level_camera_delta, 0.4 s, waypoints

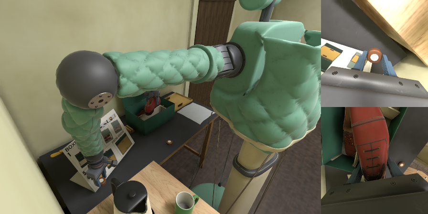R -53 677 1132, 1 100 0, 98 -1 -18, 64. L -289 782 541, 0 100 0, -29 0 -96, 42. Base. Camera 1707, 1 53 85, 100 -1 0

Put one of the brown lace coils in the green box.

R491511516501532500486 L500500500500500500489 B500500500
